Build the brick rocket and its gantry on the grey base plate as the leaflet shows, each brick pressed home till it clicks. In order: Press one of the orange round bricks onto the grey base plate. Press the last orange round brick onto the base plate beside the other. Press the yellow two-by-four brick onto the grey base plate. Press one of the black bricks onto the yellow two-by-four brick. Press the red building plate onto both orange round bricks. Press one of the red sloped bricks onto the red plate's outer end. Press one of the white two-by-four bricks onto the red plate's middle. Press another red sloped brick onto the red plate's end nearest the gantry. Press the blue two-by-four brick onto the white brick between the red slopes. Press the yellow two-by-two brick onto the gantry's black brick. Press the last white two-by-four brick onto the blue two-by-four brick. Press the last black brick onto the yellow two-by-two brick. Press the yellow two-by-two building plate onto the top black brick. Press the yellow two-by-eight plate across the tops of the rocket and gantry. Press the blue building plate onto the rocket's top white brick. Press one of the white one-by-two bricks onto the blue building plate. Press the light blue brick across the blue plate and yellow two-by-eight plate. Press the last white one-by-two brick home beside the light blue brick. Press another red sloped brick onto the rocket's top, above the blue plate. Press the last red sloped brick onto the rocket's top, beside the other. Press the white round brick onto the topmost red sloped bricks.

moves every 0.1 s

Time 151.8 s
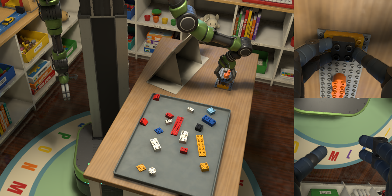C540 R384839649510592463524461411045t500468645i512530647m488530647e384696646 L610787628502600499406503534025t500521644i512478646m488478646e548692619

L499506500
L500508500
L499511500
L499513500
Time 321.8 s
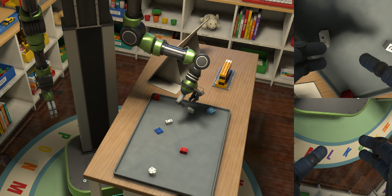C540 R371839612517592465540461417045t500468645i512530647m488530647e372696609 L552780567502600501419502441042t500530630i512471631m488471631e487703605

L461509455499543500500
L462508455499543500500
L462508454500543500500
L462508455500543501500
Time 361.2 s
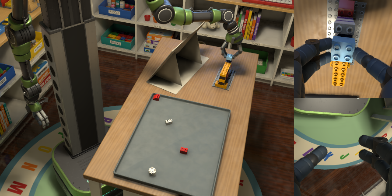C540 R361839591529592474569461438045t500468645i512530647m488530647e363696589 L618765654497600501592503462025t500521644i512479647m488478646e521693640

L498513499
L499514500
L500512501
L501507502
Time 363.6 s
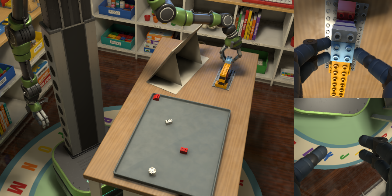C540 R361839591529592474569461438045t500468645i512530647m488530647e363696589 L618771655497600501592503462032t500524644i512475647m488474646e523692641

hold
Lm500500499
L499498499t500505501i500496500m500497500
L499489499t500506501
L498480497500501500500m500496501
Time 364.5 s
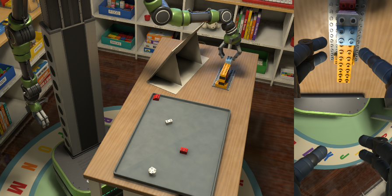C540 R361839591529592474569461439045t500468645i512530647m488530647e363696589 L615764651498600501589503454045t500531646i512469647m488469647e517695639

L460500452500528500500
L456502448499531500500
L453503445499533500500
L453504444499533500500
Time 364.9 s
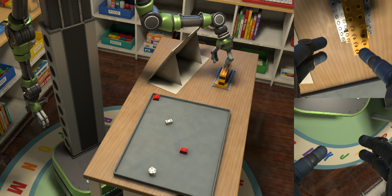C540 R361839591529592474569461438045t500468645i512530647m488530647e363696589 L601764635498600502570503428045t500532645i512469647m488469647e505700634

L453504444499533500500
L453504444499533500500
L452504444499533500500
L452504444499533500500
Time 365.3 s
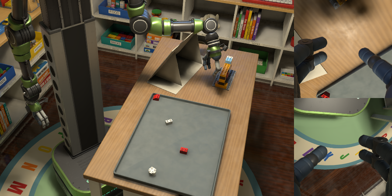C540 R361839591529592474569461438045t500468645i512530647m488530647e363696589 L585765617500600502539502408045t500532645i512469647m488469647e493703630

L453504444499533501500
L453504445499533501500
L453505445499533501500
L453505444499533501500
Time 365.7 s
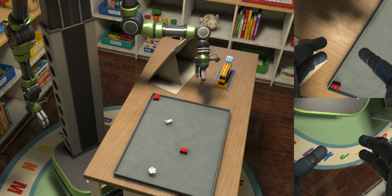C540 R361839591529592474569461438045t500468645i512530647m488530647e363696589 L570766600500600502503502400045t500532645i512469647m488469647e484703629

L453507444499533501500
L453510445499533501500
L454517446498533501500
L455523447498532501500
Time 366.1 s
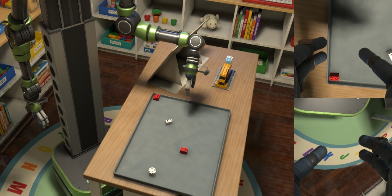C540 R361839591529592474569461438045t500468645i512530647m488530647e363696589 L554769583501600502466502406045t500532645i512469647m488469647e480704629

L456528447499531501500
L456529448499531501500
L459528450499529501500
L462527454499527501500
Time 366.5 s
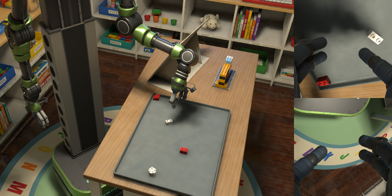C540 R361839591529592474569461438045t500468645i512530647m488530647e363696589 L540777566500600501436501423045t500532645i512469647m488469647e482704627

L470526463499521501500
L478524473499516500500
L487518484
hold
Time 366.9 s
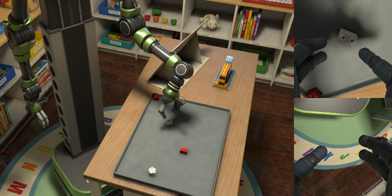C540 R361839591529592474569461438045t500468645i512530647m488530647e363696589 L531785556500600501422501438045t500532645i512469647m488469647e485703624

hold
hold
hold
L500505500500501501500
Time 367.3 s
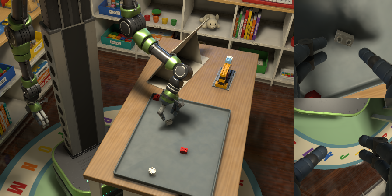C540 R361839591529592474569461438045t500468645i512530647m488530647e363696589 L530786556500600500421500439045t500532645i512469647m488469647e486703623

L499510500
L499515500
L499518500
L500518500
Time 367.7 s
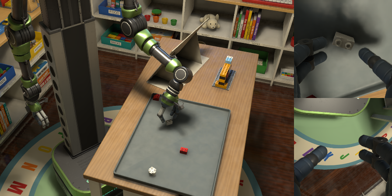C540 R361839591529592474569461438045t500468645i512530647m488530647e363696589 L530790556499600501421500439045t500532645i512469647m488469647e487703622

L500515500t500496500i500505500m500504500
L500511500t500489500i500512500m500511500
L500507500t500494499i500505499m500505499
Lt500498500i500503500m500502500
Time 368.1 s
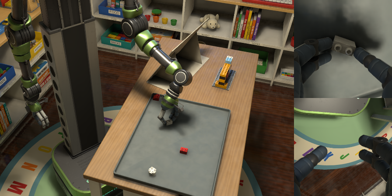C540 R361839591529592474569461438045t500468645i512530647m488530647e363696589 L530793556499600500421500439030t500524645i512477646m488476646e488703621

L499503500t500496500i500505500m500505500
Lt500497500i500504500m500504500
Lt500496500i500505500m500505500
Lt500496499i500505499m500503499
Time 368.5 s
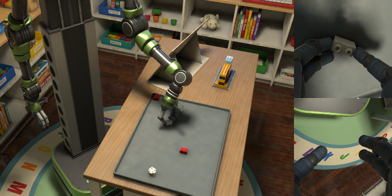C540 R361839591529592474569461438045t500468645i512530647m488530647e363696589 L530793556499600500421500439026t500522645i512478647m488480646e488703621

Lt500485495i500513496m500510497
Lt500475489i500521492m500517493
L500500501t500475488i500524490m500517493
L500491501t500478490i500527490m500511496
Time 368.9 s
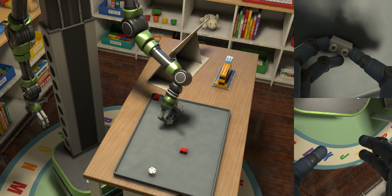C540 R361839591529592474569461438045t500468645i512530647m488530647e363696589 L530793556499600500421500439012t500515642i512474648m488497640e488703621

L501481502t500484494i500526491m500503500
L505472505499497500500t500488496i500526491m500498502
L510469511499492500500t500491497i500524492m500496502
L520469523500484500500t500493498i500522493m500495502
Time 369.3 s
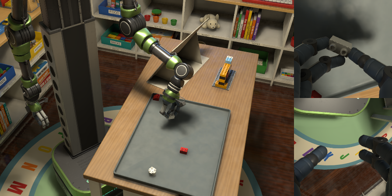C540 R361839591529592474569461438045t500468645i512530647m488530647e363696589 L532784558499600500424499435013t500515643i512474648m488496641e486703624

L529471534500476500500t500494498i500521493m500495502
L538470543500469500500t500495499i500519494m500495502
L542470548500466500500t500495499
L544470550501464500500i500520493
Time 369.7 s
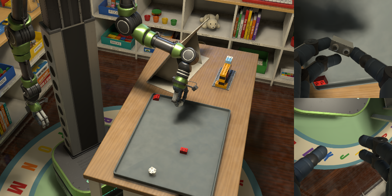C540 R361839591529592474569461438045t500468645i512530647m488530647e363696589 L544774571499600499449499414017t500518645i512476647m488491643e481704628

L544471551501464500500i500519494
L545477552501463499500i500516495m500498501
L546484553501462499500t500492497
L547491554501461499500
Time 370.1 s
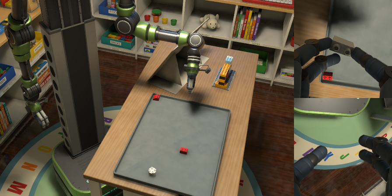C540 R361839591529592474569461438045t500468645i512530647m488530647e363696589 L559767587499600499488499401019t500519645i512477647m488489644e480704629

L548494555501461500500
L548495555501461500500
L549495555501461500500
L549496554501461499500t500491497i500517495m500501500
